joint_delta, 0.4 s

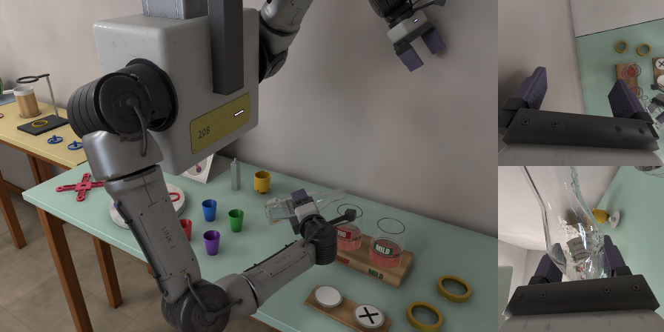R joints 23 7 -73 91 -71 58 -16, 197 190 150, -65 76 -6, 30 18 -94, 57. L joints 146 -10 115 132 95 63 -142, 381 469 509, 67 2 -75, -26 -93 -26, 94. Torso joints 603. Base. Camera 556 -615 749, -48 73 -48, 84 55 -1

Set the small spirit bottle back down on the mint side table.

R465497495523419456288490 B500500500
